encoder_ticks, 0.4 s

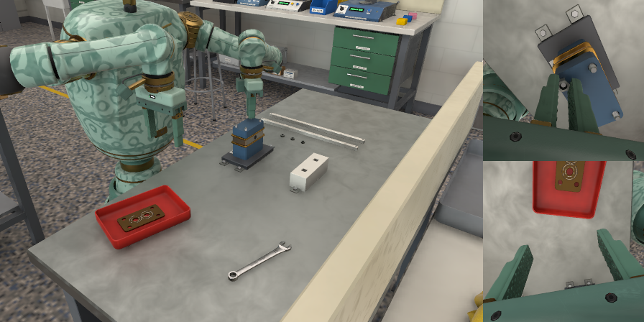R joints 121 53 -99 112 -112 115 -72, 451 -243 211, 0 0 -100, -100 -4 0, 74. L joints 76 32 -59 116 143 -152 -173, 432 135 131, 0 0 -100, 74 -68 0, 12. Torso joints 291. Base. Camera 1073 -790 629, -51 69 -51, 81 59 0
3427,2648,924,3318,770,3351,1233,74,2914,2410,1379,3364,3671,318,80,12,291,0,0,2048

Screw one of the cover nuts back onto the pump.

3426,2648,924,3318,770,3350,1233,74,2918,2411,1377,3362,3673,321,83,25,292,0,0,2048
